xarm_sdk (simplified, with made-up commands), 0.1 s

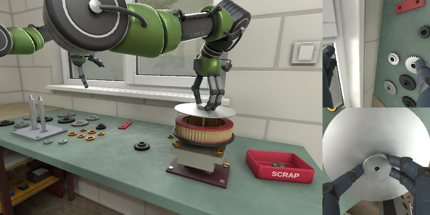R 422 -339 215, -1 0 -100, -65 -76 0, 37, tips 0 -27 144, 12 27 147, -12 27 146. L 563 260 288, 69 1 -72, -72 1 -69, 126, tips 0 75 145, 12 -74 147, -12 -74 147. Base. Camera -121 -441 315, 89 41 -21, 42 -91 2
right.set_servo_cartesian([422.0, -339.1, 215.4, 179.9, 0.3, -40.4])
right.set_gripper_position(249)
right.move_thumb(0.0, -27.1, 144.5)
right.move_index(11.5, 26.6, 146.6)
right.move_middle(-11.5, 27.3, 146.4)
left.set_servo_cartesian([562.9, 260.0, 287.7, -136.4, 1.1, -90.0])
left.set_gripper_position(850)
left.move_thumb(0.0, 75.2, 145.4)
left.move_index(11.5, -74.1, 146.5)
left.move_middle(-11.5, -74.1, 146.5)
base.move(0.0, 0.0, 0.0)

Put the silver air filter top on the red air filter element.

right.set_servo_cartesian([421.7, -339.6, 205.7, 179.9, 0.3, -40.4])
right.set_gripper_position(150)
right.move_thumb(0.0, -7.3, 137.6)
right.move_index(11.5, 8.6, 141.6)
right.move_middle(-11.5, 9.3, 141.4)
left.set_servo_cartesian([562.9, 260.1, 287.7, -136.4, 1.1, -90.0])
base.move(0.0, 0.2, 0.0)
